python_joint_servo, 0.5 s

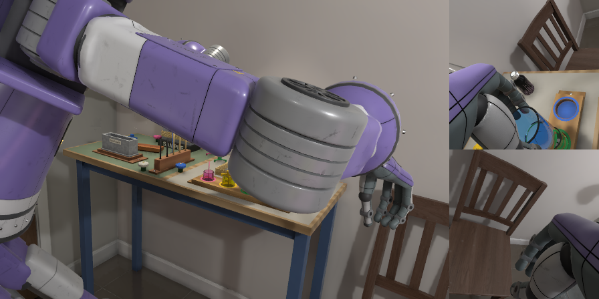R joints 94 56 -74 103 -131 61 -133, 580 -224 136, 0 0 -100, 99 10 0, 16, tips 15 32 124, 21 62 125, 4 62 125, -13 63 122. L joints 95 64 -71 127 50 -73 58, 491 195 189, 0 0 -100, -99 12 0, 44, tips 15 -17 124, 21 -76 126, 3 -76 126, -13 -70 122. Torso joints 392. Base. Camera 101 -685 418, 34 90 -27, 94 -33 7
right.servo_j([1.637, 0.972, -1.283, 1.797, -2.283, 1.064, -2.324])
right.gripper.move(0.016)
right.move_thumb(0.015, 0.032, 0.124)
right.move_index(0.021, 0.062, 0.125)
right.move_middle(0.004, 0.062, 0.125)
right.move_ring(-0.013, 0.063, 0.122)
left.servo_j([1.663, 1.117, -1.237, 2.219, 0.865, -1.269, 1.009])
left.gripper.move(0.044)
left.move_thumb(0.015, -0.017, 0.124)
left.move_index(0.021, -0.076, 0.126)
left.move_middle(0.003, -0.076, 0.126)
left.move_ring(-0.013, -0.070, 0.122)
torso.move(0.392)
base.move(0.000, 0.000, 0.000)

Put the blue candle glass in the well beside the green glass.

right.move_thumb(0.015, 0.031, 0.124)
right.move_ring(-0.012, 0.062, 0.122)
left.servo_j([1.638, 1.010, -1.261, 2.088, 0.828, -1.206, 0.937])
left.gripper.move(0.029)
left.move_thumb(0.016, -0.033, 0.122)
left.move_index(0.020, -0.066, 0.124)
left.move_middle(0.004, -0.070, 0.124)
